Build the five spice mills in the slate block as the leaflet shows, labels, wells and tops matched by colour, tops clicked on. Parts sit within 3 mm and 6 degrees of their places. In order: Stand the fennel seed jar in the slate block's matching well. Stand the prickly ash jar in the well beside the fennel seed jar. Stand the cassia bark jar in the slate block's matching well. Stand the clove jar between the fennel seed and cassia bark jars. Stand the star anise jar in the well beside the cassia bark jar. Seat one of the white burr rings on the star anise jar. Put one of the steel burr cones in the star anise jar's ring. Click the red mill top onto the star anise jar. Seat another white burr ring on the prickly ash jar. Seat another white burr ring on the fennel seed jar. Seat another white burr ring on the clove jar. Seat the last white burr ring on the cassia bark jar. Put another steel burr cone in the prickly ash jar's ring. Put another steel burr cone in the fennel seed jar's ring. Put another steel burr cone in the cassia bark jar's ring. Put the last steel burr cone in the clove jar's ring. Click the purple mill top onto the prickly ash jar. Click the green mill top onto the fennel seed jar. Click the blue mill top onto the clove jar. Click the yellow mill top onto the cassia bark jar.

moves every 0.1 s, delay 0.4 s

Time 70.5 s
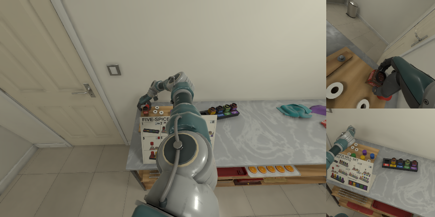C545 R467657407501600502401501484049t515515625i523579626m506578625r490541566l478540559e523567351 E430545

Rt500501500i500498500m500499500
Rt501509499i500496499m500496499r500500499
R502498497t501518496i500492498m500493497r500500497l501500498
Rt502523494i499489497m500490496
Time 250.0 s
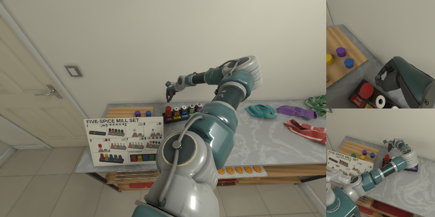C545 R517633407474595484459504591000t515537624i516559625m506545563r489543556l478542551e577549326 E430545

R504515497m500500501r500500501l500500501
Rt501506498
Rm500500502l501499502
R499499499
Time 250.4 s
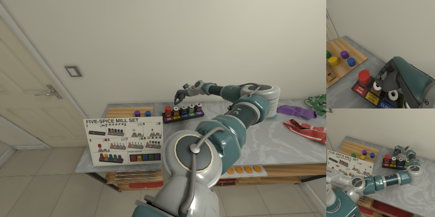C544 R529638403456588482462500592001t515536624i516559625m507545562r489543556l478542551e584563318 E430545

hold
R499502499
R499506500
R499507500
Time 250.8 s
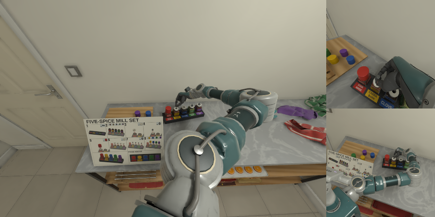C544 R530640402456588482462500592001t515536624i516559625m507545564r490542557l478541552e584564318 E430545

R499506499
R499506499
R499506499500500500500
R499505499
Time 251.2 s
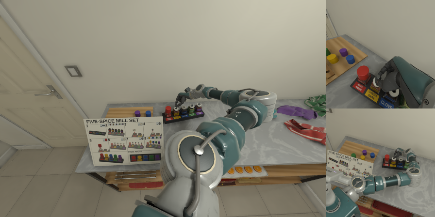C544 R530642403456588482462500592001t515536624i516559625m507545564r490542557l478541552e583565318 E430545

R499504499
R499504499
R499504499
R499503499
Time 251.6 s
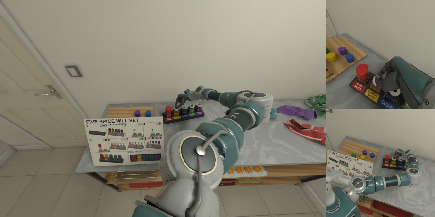C544 R530644403456588482462500592001t515536624i516559625m507545564r490542557l478541552e583567318 E430545

hold
hold
hold
hold
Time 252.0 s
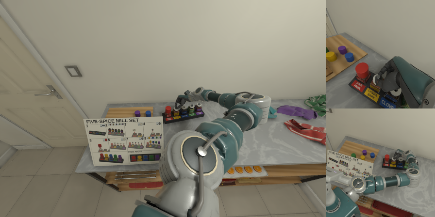C544 R530647403456588481461500592001t515536624i516559625m507545564r490542557l478541552e582569319 E430545

hold
R497500499
hold
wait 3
R499500499t500503499i500497499
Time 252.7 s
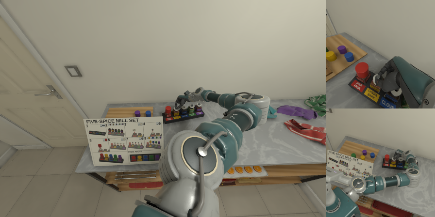C544 R530647403456588482462500592001t515536624i516559625m507545564r490542557l478541552e582569319 E430545

Rt499500500i500499500
Rt500499500i500501500
Rt500498500i500502500
Rt501498500i500502500
Rt501497500i500503500
R499498499t500492500i499508500m500500502r500498502l500500502
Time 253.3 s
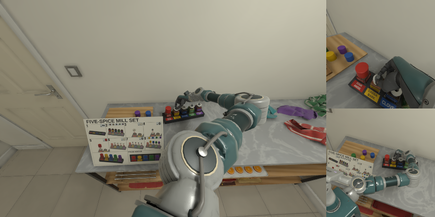C544 R530647403456588482462500592003t515534624i516560625m507545565r490542557l478541552e582569319 E430545

R498496499m500501504r500498504
R498489498502498498500t499494500m500499506r500499503l501498503
R498482498503495496500t500497500m500500504r500500502l501498503
R495479499504492493500r500500502l501499503
R492482499506490492500m500500502r500500502
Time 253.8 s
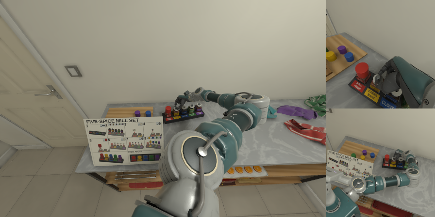C545 R529646403457588482461500592015t515526624i515568625m507545568r490541560l478540554e582569319 E430545

R490487499507489491500r500500502l500500502
R490491500507489490500r500500502
R489492500507488489500m499500502r500500502l500500502
R489492499507488489500r500500502e492486511
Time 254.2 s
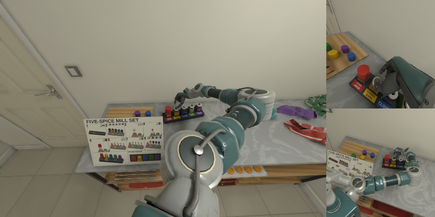C544 R528639403468593484450498587017t515524624i515569625m507544571r490541563l479539558e583562319 E430545

R488492498507488489500
R488493498508488490500m500499501
R489493499508488490500
R489493499507489490500m500500501
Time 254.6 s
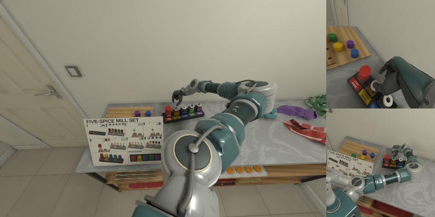C545 R525636403483598489437498578017t515524624i515569625m506544573r490541565l478539560e581556322 E430545

R493496499504493493500
R497498499
hold
hold
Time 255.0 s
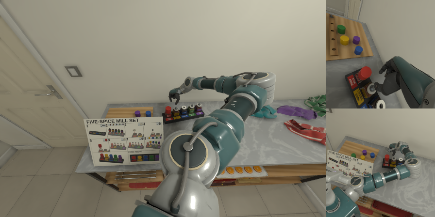C544 R521633403499600499424500565017t515524624i515569625m506543574r490541566l478539560e578550325 E430545

hold
Rt500496501i500505501m500500504
Rt500485502i502515502m499502520
Rt500473501i504527501m498523542
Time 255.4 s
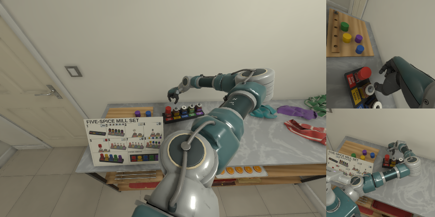C545 R521633404502600500423501564017t515524624i515569625m506543574r490541566l478539560e577549325 E430545

Rt500470498i506525499m499555543
Rt500479496i504518497m500552526
Rt500490497i505510497m502537506
Rt500496499m502516500
hold
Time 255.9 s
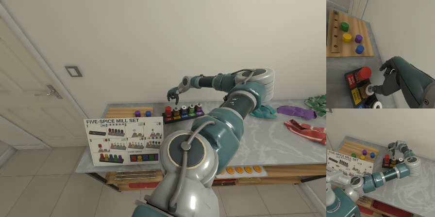C545 R521633404502600500423501564069t515498626i519596627m504568619r490541566l478539560e578549325 E430545

hold
hold
R488501495500496500500t500503501i500492502m500497500
R476503490500492500500t500508502i500487502m500492500
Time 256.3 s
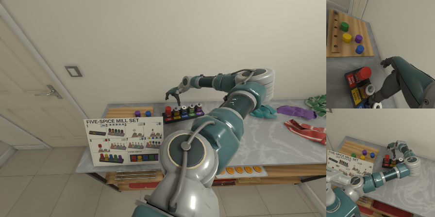C545 R521633404502600500423501564096t515487623i524606624m506606625r490541566l478539560e578549325 E430545

R462504486500489500500t500511501i500485501m500488500
R454505484500487500500t500512501i500489500m500488500
R448506482500485500500t500510500i500490500m500488500
R447507481500485500500t500510500i500489500m500488500
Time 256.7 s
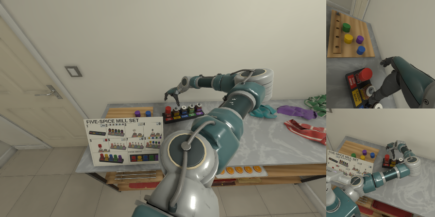C544 R514634401502600500418501558089t515493625i524595626m506600625r490541566l478539560e576550327 E430545

R447508480500484500500t500510500i500489500m500488500
R447508481499484501500t500509500i500488500m500488500
R447508481499484501500t500509500i500488500m500488500
R448509481500483500500t500509500m500488500
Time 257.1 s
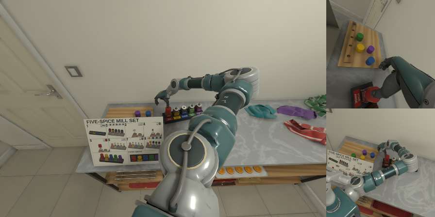C545 R495636395502600501409501541064t515505625i524583626m506586625r490541566l478539560e569552333 E430545

R448510480500482500500t500510500i500493500m500495500
R448511480500482501500t500511500m500494500
R449512481500482501500t500502499i500497499m500497499
R451512481500481501500t500506498i499496498m500493498r500500499l501500498
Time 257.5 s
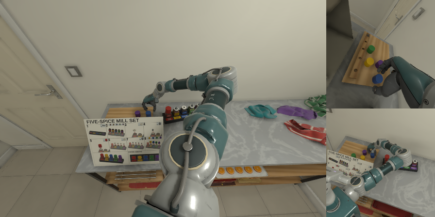C545 R473641387501600500402501518037t515517625i524568626m506570626r490541566l478539560e556555342 E430545

R451513481499482500500t500502500i499500500m500499500r500499500l501500500
R452513481499483500500t500506499i500499500m500499500r500500499l500500499
R458511483500485501500t501510498i500497499m500498499r500500497l500501498
R469509486500487501500t500501500i500501500m500501500r500500501l500500501
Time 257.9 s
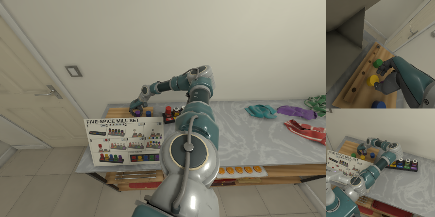C545 R451646379501600500400501490023t515525624i524563625m506564624r490541566l479539559e537558349 E430545

R479510490500492501500t500500501i500501500m500500501r500500501l500500501
R485511493t499496501i500503501m500502501r500500502
R493508496t500498501
R498502497
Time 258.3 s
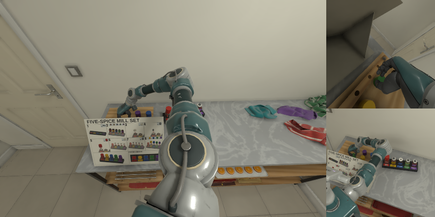C545 R434651372501600500405501468013t516533623i523561624m506562624r490540564l479539558e519562351 E430545

hold
hold
hold
hold
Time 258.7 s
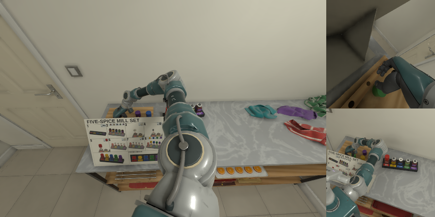C545 R429655370500600500406500465020t515529625i523564625m506564625r490540566l478539559e514565351 E430545

R501499499
R502498499
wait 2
R501499498
hold
B503501500
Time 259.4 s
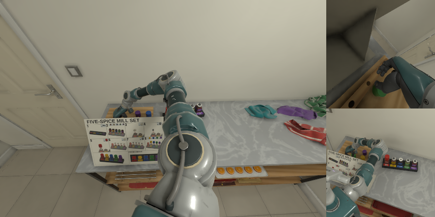C545 R430655371500600500406500465020t515529625i523564625m506564625r490540566l478539559e514565351 E430545

B512505500
B524510500
B534514501
B541516502
B545518502
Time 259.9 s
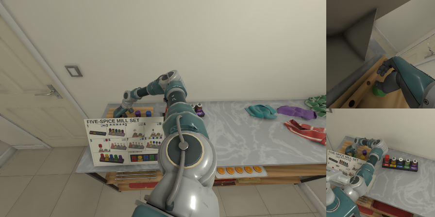C545 R429655371500600500406500465020t515529625i523564625m506564625r490540566l478539559e513565351 E430545

B544517501
B537515501
B528511501
B516507500
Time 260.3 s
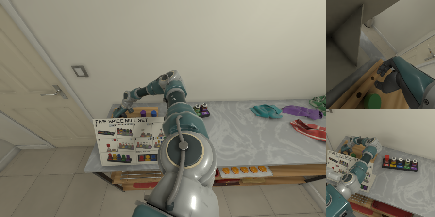C544 R429655370500600500406500465020t515529625i523564625m506564625r490540566l478539559e511565351 E430545

hold
hold
hold
hold
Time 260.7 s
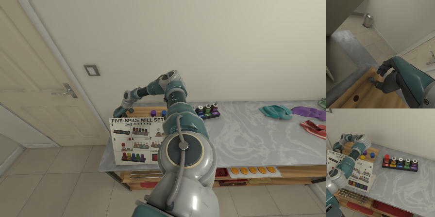C545 R431655371501600500406500466020t515529625i523564625m506564625r490540566l478539559e517564351 E430545

hold
hold
hold
hold
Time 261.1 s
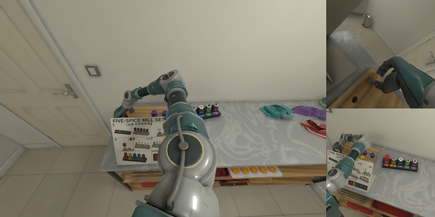C545 R430655371500600500406500466020t515529625i523564625m506564625r490540566l478539559e514565351 E430545

R505505499501500501500
R506512499
R505517498
R502518498
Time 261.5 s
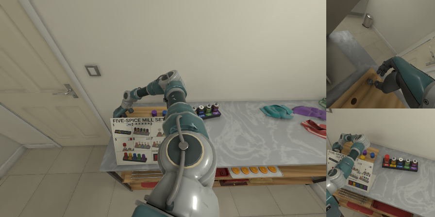C545 R430655371500600500406500465020t515529625i523564625m506564625r490540566l478539559e515565351 E430545

R502517498
R501513498
R501507498500500501500
hold
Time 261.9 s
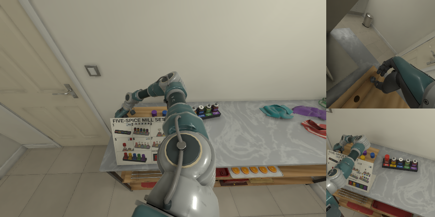C545 R431662371500600500406500465020t515529625i523564625m506564625r490540566l478539559e513568351 E430545

hold
hold
R500499499t500504500i500498500m500498500
Rt500506500i500496500m500495500
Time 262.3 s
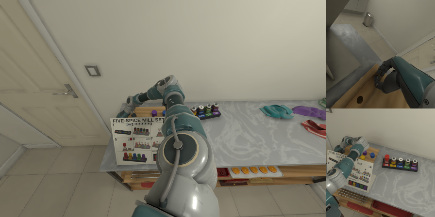C545 R432666371499600500406499465020t515529625i523564625m506564625r490540566l478539559e513570350 E430545

Rt500506500i500496500
Rt500505500i500495500m500495500
Rt500505500i500495500m500495500
Rt500502500i500495500m500495500
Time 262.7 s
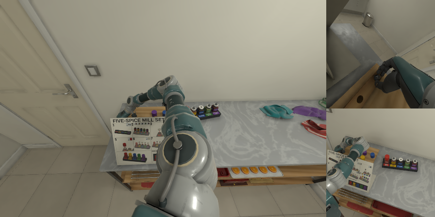C545 R431666371499600500406499465014t515533625i523562625m506562625r490540566l478539559e512570350 E430545

Rt500500499i500501500m500495500
Rt500504499i500498499m500499500
Rt501510497i499496498m500499498r500500499
Rt501513496i499493498m500498498r500500497l501500497
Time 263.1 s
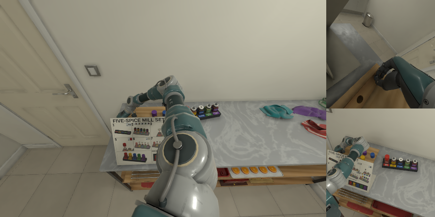C545 R431666371499600500406499465006t515536625i524558626m506556625r490540566l478539559e512570350 E430545

Rm500497498
Rt501510497r500500497l501501497
Rm499496498r500500497l501501497
Rt501510497
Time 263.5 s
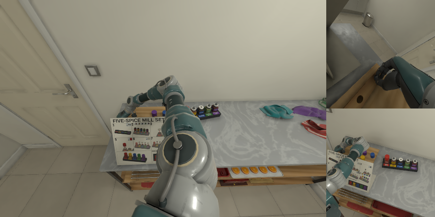C545 R431666371499600500406499465004t515538624i524558626m506555625r490540565l478539558e512570350 E430545

Ri498493498r500500497l500500498
R500498499i498492497m500497499l500500498
R500497499t502510497r500501497l500500498
R500497498t502511497i498491497l500501498
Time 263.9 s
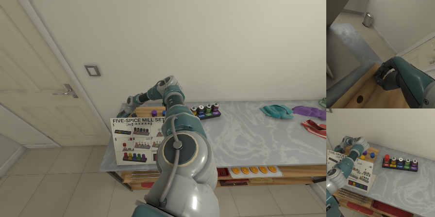C545 R431666371499600500406499465003t515539624i524558626m506554624r490540561l479540555e512570350 E430545

R501497498r500501498
R501496498t502512496r500501499l500501499
R501495499l500501499
R501493499i498490497r499501499
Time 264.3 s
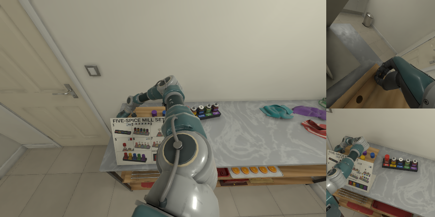C545 R431665371499600500406499465002t515539625i524558626m506554624r490541557l478541552e512570350 E430545

R501487499
R501481498i498490496r500501499
R500476498t502512496i498490496
R501473499i498490496
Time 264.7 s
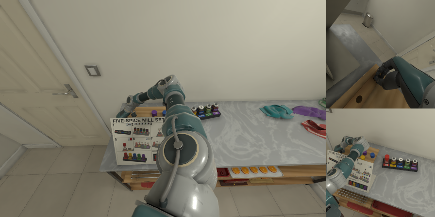C545 R431664371499600500406499465002t515539624i524559626m506554624r490542556l478542551e513569351 E430545

R501476499
R501482498
R500490498
hold
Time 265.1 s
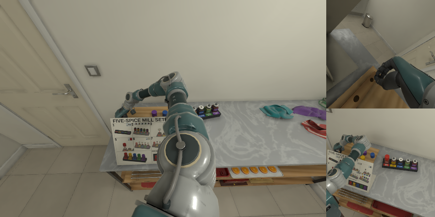C545 R431653371499600500406499465002t515539624i524558626m506554624r490543556l478542551e517565351 E430545

hold
hold
B499499500
B491496500
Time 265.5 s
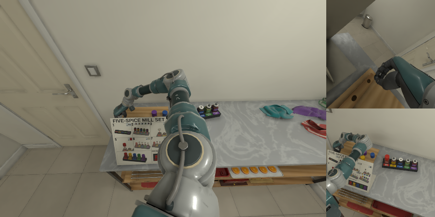C545 R431650371499600500406499465002t515539624i524558626m506554624r490543556l478542551e519563351 E430545

B478490500
B464484500
B454480499
B450478499
B452479499
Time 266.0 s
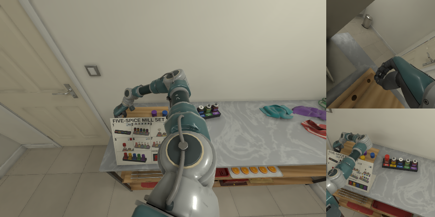C544 R433650371499600500406499465002t515539624i524558626m506554624r490543556l478542551e522563352 E430545

B461482500
B475488500
R496500498501500499500t503512496i497489496 B490495500
hold
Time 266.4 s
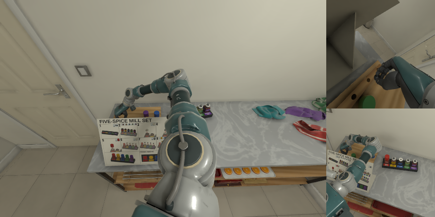C545 R432650371498600500406499465002t515539624i524558626m506554624r490543556l478542551e521563352 E430545

hold
hold
hold
hold
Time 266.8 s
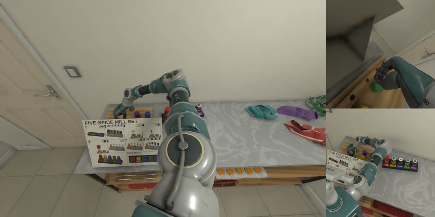C545 R430650371499600501406499465002t515539624i524558626m506554624r490543556l478542551e517563351 E430545

hold
hold
hold
R511496501501504500500
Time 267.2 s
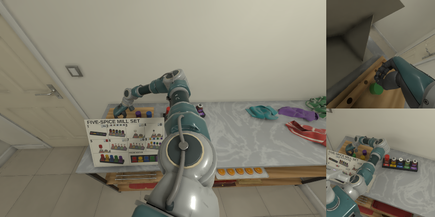C545 R431650371499600501406499465002t515539624i524558626m506554624r490543556l478542551e519563351 E430545

R524492504502509499500
R537488507502513498500
R544486509503516498500
R547486511503518498500m500499500
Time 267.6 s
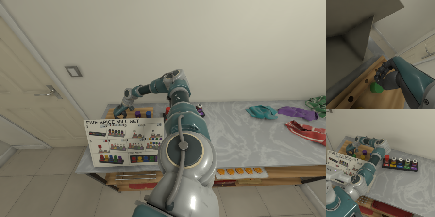C545 R432650371499600501406500466002t515539624i524558626m506554624r490543556l478542551e521563351 E430545

R548486511503519498500
R549485511503519498500
R549485511503518498500
R549486511503518497500
